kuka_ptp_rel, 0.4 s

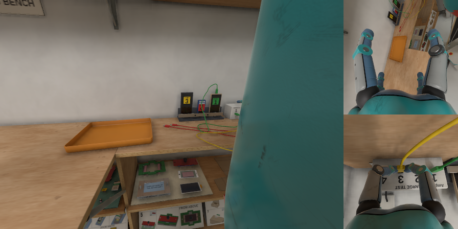R joints -42 54 49 63 83 -44 -64, 75 -901 52, 46 -48 -74, 86 6 50, 101, tips 0 -16 122, 17 0 122, 0 98 106, -98 0 106. L joints 73 45 -20 122 -77 76 -89, 343 41 443, 6 -83 -55, -100 -2 -9, 126, tips 0 73 123, 73 0 123, 0 -73 123, -73 0 123. Torso joints 466. Base. Head -57 20. Camera 126 -78 280, 51 -79 -34, -84 -54 0

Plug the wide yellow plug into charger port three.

R: PTP_REL {A1 1.47, A2 0.96, A3 -0.39, A4 -2.19, A5 0.32, A6 -0.29, A7 -1.05}
R: GRIP(85.5)
L: PTP_REL {A1 0.05, A2 -0.05, A3 -0.07, A4 -0.06, A5 -0.04, A6 0.00, A7 0.00}
